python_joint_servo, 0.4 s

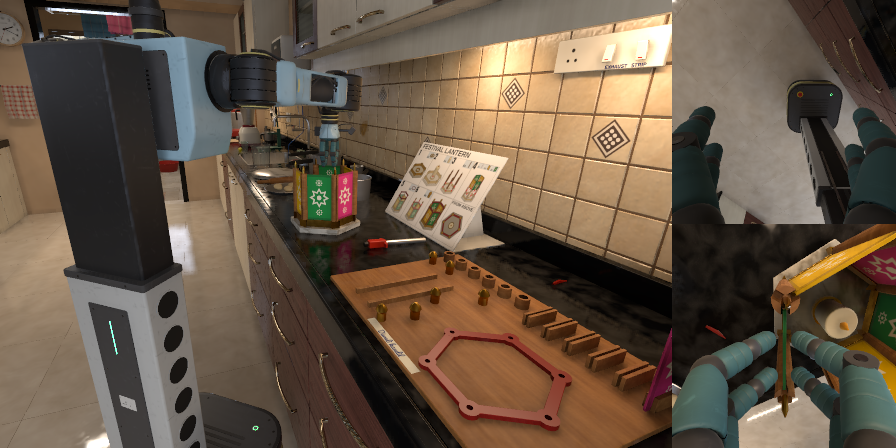R joints 86 29 -87 61 -93 89 22, 597 -204 203, -1 0 -100, -98 -18 1, 12, tips 19 -14 131, 19 14 131, -19 14 131, -19 -14 131. L joints 127 67 -105 122 112 -99 144, 379 251 359, 0 0 -100, 0 -100 0, 112, tips 19 66 131, 19 -66 131, -19 -66 131, -19 66 131. Torso joints 790. Base. Camera -621 -652 415, 89 31 -32, 33 -94 1
right.servo_j([1.500, 0.502, -1.520, 1.064, -1.626, 1.557, 0.383])
right.gripper.move(0.012)
right.move_thumb(0.019, -0.014, 0.131)
right.move_index(0.019, 0.014, 0.131)
right.move_middle(-0.019, 0.014, 0.131)
right.move_ring(-0.019, -0.014, 0.131)
left.servo_j([2.219, 1.173, -1.832, 2.123, 1.958, -1.729, 2.520])
left.gripper.move(0.112)
left.move_thumb(0.019, 0.066, 0.131)
left.move_index(0.019, -0.066, 0.131)
left.move_middle(-0.019, -0.066, 0.131)
left.move_ring(-0.019, 0.066, 0.131)
torso.move(0.790)
base.move(0.000, 0.000, 0.000)

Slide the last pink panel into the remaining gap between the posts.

right.servo_j([1.572, 0.780, -1.477, 1.381, -1.582, 1.664, 0.378])
right.move_thumb(0.019, -0.015, 0.131)
right.move_index(0.019, 0.015, 0.131)
right.move_middle(-0.019, 0.015, 0.131)
right.move_ring(-0.019, -0.014, 0.130)
left.servo_j([2.220, 1.171, -1.831, 2.124, 1.959, -1.729, 2.523])
